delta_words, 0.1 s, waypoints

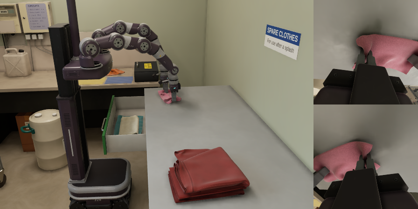R 106 712 1809, 4 99 11, 10 10 -99, 10. L 55 717 1981, 5 98 -17, 29 -17 -94, 11. Base. Camera 1534, -1 38 92, 100 2 0

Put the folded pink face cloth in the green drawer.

R right 1 up 7 near 1 tipaway 0 close 4 L up 6 tipleft 1 close 6 B500501500
